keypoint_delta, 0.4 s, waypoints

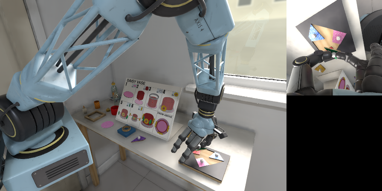R 218 499 560, -5 100 7, -91 -2 -40, 9, tips 0 -19 158, 30 113 166, 0 14 160, -30 113 166. Camera 1326, -2 38 92, 100 6 0

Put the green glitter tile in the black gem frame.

R502523498491500492508500500t500502499i500500500m500498499r500500500
